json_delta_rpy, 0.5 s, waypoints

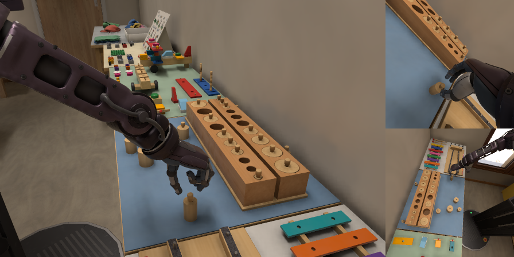R 186 -520 81, 0 0 -100, 93 -38 0, 27, tips 13 20 105, 20 59 105, 5 59 105, -8 34 55, -18 33 50. Base. Camera -116 -827 423, 64 62 -45, 70 -72 -1

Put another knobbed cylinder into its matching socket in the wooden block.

{"arm": {"position": {"x": 5.3, "y": -0.8, "z": -10.2}, "thumb": {"thumb_x": 0.0, "thumb_y": 0.1, "thumb_z": 0.0}, "index": {"index_x": -0.1, "index_y": 0.8, "index_z": -0.1}, "middle": {"middle_x": 0.0, "middle_y": 0.6, "middle_z": 0.0}, "ring": {"ring_x": -0.1, "ring_y": 0.5, "ring_z": -0.1}, "little": {"little_x": 0.5, "little_y": 0.0, "little_z": -0.6}}, "base": {"forward": -0.1, "left": -0.1, "turn_left": 0.0}}
